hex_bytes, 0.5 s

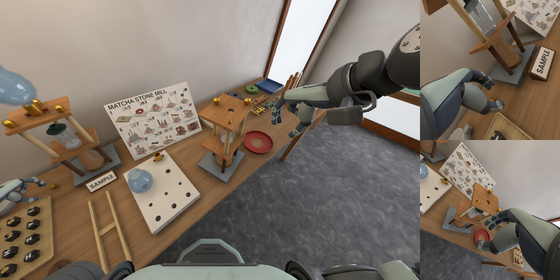R 170 217 233, 0 100 1, -40 -1 92, 34, tips 13 16 104, 20 63 105, 5 63 105, -8 34 55. L -652 528 203, 15 96 22, 17 19 -97, 37, tips 13 -15 104, 20 -64 106, 5 -64 105, -8 -34 55. Base. Head 0 49. Camera 639, 0 75 66, 100 0 0

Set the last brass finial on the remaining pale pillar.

7F68028068008008009368008008008008008008008008008008008005A254BA4666660550688F800800800800800800800800800800800800800800800800800
